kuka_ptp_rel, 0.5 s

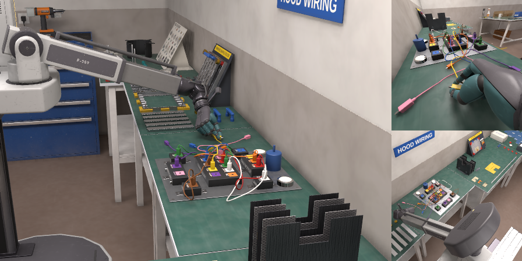R joints -13 71 223 -53 -82 163, 754 -20 20, 55 -35 -76, -54 -84 0, 0, tips 16 38 122, 16 61 122, 7 32 71, -8 28 65, -17 31 57. Torso joints 698. Base. Camera 382 -1828 678, 14 93 -33, 99 -15 0

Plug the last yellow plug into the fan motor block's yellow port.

PTP_REL {A1 -1.53, A2 2.78, A3 -27.2, A4 0.86, A5 -3.36, A6 -1.38}
